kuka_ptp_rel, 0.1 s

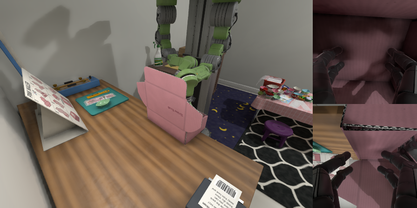R joints -63 -26 66 61 -19 -98 1, 460 106 889, 77 -10 -63, 4 99 -11, 62, tips 18 -36 147, 18 41 147, -18 36 147, -18 -36 147. L joints 9 -26 73 51 41 -121 -59, 474 258 797, 0 0 -100, 2 100 0, 93, tips 18 54 147, 18 -55 147, -18 -54 146, -18 54 147. Torso joints 695. Base. Camera 964 565 1287, -59 -60 -54, -71 71 -1

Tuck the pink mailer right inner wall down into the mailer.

R: PTP_REL {A1 -0.11, A2 -1.03, A3 -0.56, A4 1.01, A5 -1.51, A6 1.80, A7 1.26}
R: GRIP(64.0)
R: SET_index({index_x 0.0, index_y -1.8, index_z 0.1})
L: GRIP(77.9)
